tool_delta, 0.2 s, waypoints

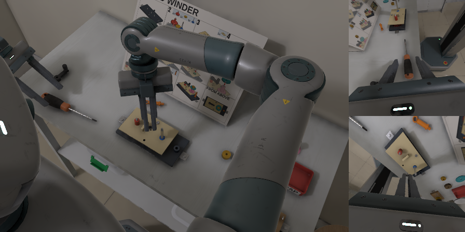R -47 734 429, 6 94 -34, 99 -1 15, 9. L -364 791 570, 63 72 -29, -42 0 -91, 62. Base. Camera 850, 2 85 53, 100 -3 0

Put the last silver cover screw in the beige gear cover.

R513480541495501484491 L501500500 B500500500
